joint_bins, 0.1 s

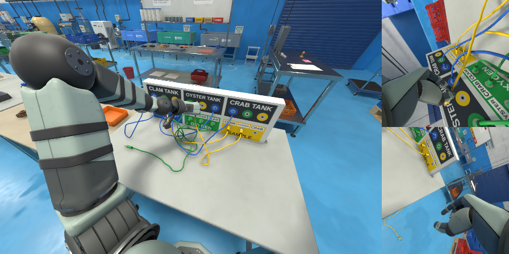R joints 169 -14 -38 113 -47 -24 -25, 469 -275 1077, 8 -19 -98, 90 43 -1, 11, tips 13 23 104, 13 56 105, 5 36 62, -9 34 55. L joints 163 24 -24 116 -37 8 -112, 559 326 1019, 79 31 -53, -39 92 -5, 0, tips 13 -30 104, 13 -47 105, 6 -38 52, -8 -36 47. Torso joints 628. Base. Head 35 41. Camera 121 49 1369, 61 43 -66, 57 -82 0

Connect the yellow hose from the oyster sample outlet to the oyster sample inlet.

128 128 128 128 128 128 128 34 128 128 128 128 128 128 128 128 128 128 128 128 116 136 131 117 120 121 120 0 128 128 128 128 128 128 128 128 128 128 128 128 128 128 128 128 128 128
